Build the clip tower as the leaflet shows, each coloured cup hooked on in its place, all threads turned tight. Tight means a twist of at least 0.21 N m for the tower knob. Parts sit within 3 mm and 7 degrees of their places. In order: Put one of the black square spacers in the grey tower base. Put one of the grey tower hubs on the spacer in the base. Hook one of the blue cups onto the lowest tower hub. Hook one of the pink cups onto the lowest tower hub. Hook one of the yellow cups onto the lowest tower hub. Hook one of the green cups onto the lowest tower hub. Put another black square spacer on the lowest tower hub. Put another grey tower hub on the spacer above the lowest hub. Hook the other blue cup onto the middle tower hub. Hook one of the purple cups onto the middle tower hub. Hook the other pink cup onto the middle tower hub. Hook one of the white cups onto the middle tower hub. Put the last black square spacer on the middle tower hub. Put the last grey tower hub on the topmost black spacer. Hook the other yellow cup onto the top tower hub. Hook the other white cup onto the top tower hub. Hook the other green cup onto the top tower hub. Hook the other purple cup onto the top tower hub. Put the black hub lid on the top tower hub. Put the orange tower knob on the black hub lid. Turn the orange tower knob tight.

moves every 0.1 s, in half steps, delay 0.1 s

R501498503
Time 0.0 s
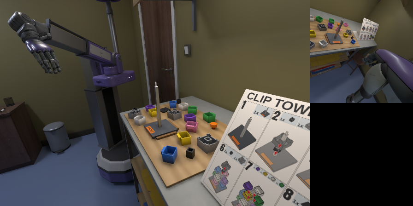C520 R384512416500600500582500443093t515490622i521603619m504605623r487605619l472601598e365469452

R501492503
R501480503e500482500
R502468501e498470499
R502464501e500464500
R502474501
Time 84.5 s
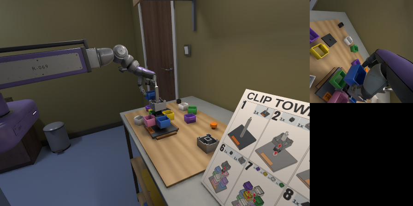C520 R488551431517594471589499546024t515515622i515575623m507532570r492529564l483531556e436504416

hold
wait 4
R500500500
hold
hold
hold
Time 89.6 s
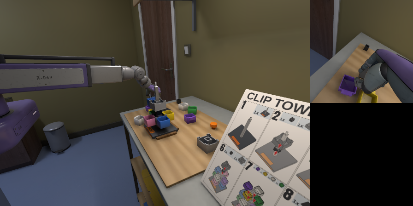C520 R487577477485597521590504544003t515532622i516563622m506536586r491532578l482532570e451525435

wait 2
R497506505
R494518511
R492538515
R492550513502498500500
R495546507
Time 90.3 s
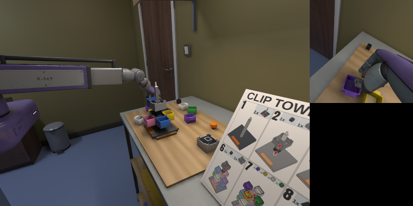C520 R486582479485597521590504544003t515532622i516564622m506536587r491532578l482532571e451528437

R498532502t500501501i500498500
Rt499504500i500495499
R498504498500502498500t499505500
Rt500505500i501496499
Rt500504500
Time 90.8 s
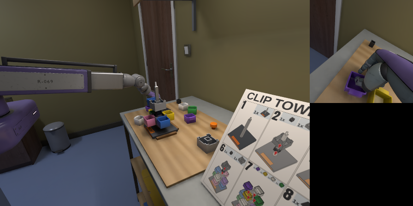C520 R486588480485596522590504544000t515535622i516560622m506536587r491532578l482532571e451534438

Rt500504500i500499500
Rt500504500i499506501
Rt500505500i499505501
Rt500505500i500501500
Ri501496499
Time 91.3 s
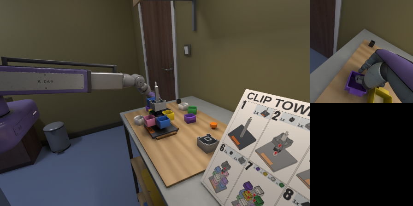C520 R486588480486597522590503544000t515540623i516562622m506537587r491532578l482532571e450534438

Ri500497500
Ri499503501
hold
Ri500499500
Ri501496499
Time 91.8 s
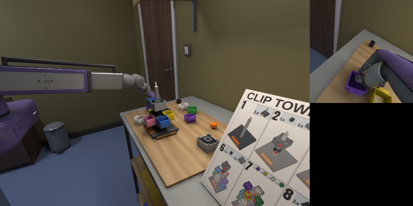C520 R486588480486597522590503544000t515540623i516562622m506537587r491532578l482532571e450534438

Ri501495499
hold
Ri500499500
Ri500499500
Ri500498500
Ri500496499
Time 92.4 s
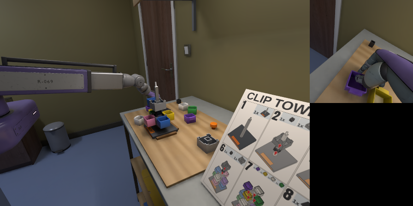C520 R486588480486597522590503544000t515540623i517558621m506537587r491532578l482532571e450534438

Ri501496499
Rt500507497l501501500
Rt501515494i502491497m501498496r500499496l501500498
Rt502521490i502485494l502499496
Rt502521490i502484494m500498496r500499496
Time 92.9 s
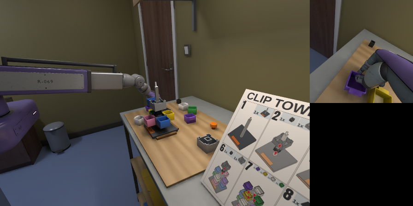C520 R486588480486597522590503544000t516540623i517555621m506537587r491532578l482532570e450534438

R500488498m500498496r500499496l502500496
R500474498m500498496r500499496l502500496
R506452489500510502500m500498496r500499496l501499496
R513436480500522502500m500498496r500499496l501499496
R529420461500542502500
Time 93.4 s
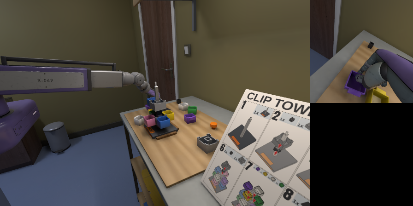C520 R486585480486597522590503544000t516542622i517554620m506537584r492530573l483531564e450531438

R542410443500562502500m501499496r500499496l501500497
R554408423500574502500
R558416411500578502500m500499496r500499496
R560424398498576502500m500499496r500500496l500501499
R561432392498576502500
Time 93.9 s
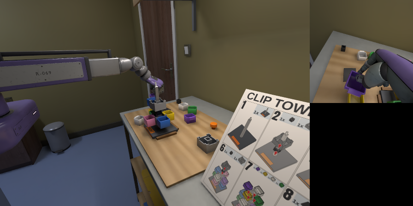C520 R496564466496596527600506495000t515542622i517554620m507536580r492529568l484530559e451514435

R556438387498574500500m500499496r500500497l500501499
R553444381498574500500
R545450376496570501500m500499496r500500497
R536458372496568503500
R519470368498564500500m501499497
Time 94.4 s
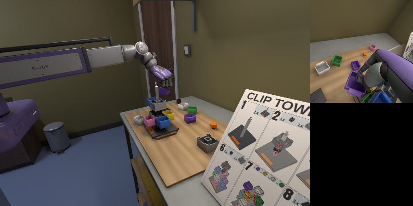C520 R510550439511596525579507439000t515542622i517554621m506535576r492528565l483531556e459502427

R502484364498560498500
R482496365496552499500m500499497
R467508371496546499500
R458518395496534499500
R458526417498526498500m500499498
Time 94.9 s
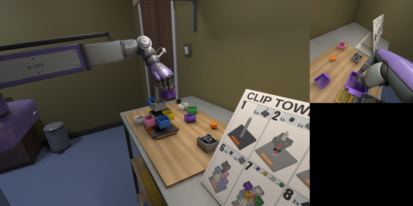C520 R510546408521596516544506410000t515542622i517554621m507534572r492529564l483531556e462499413

R465528451498518500500
R477526479498510500500
R488516498
R494508501
hold
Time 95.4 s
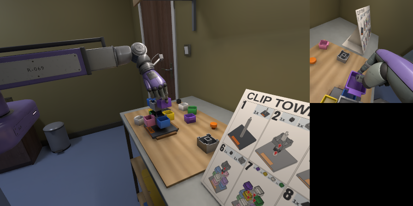C520 R503552397524596512531504405000t515542622i517554621m507533571r492529564l483531556e456504406

hold
hold
R498500502502500502500
R497502505504498501500
R495508509508498503500t504519491
R495512509511498504500
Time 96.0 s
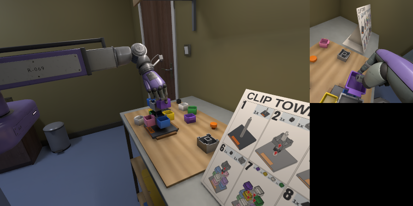C520 R503553398523596513532506405000t515542622i517554621m507533571r492529564l483531556e456505407

R497516505511498504500
R498516500509496505500
R498516498507498503500
R500516498
R500514498
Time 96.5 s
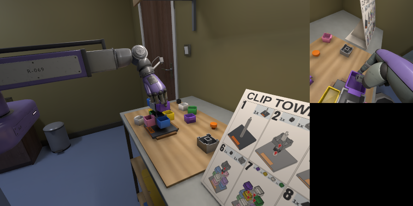C520 R502557400519596521533513407000t516542622i517554621m507533571r492529564l483531556e457506405

R500510498
hold
hold
hold
Rt501510496i501492497r500500499
R500496498t500501500i500501500m500500501r500500501
